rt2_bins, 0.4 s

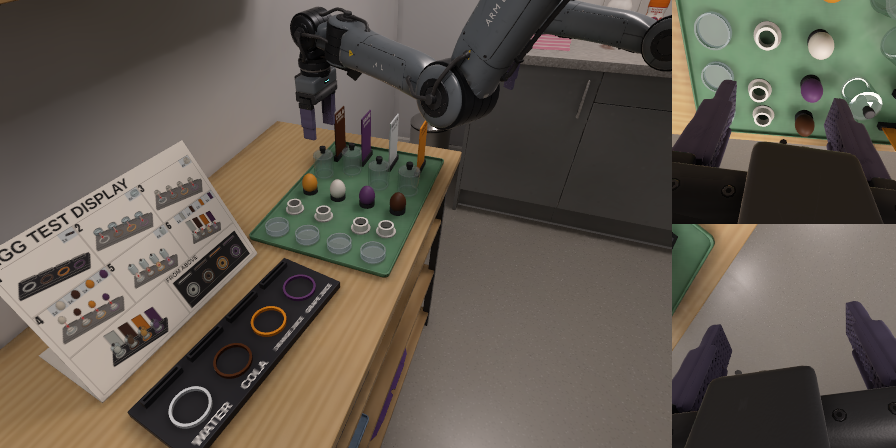R 523 -148 226, 0 0 -100, 0 -100 0, 94. L 530 361 243, 0 0 -100, 57 -82 0, 73. Base. Camera -299 709 680, 71 -32 -63, -44 -89 -4

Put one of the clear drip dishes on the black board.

0 128 128 128 128 128 128 0 110 136 122 127 127 184 57 128 128 128
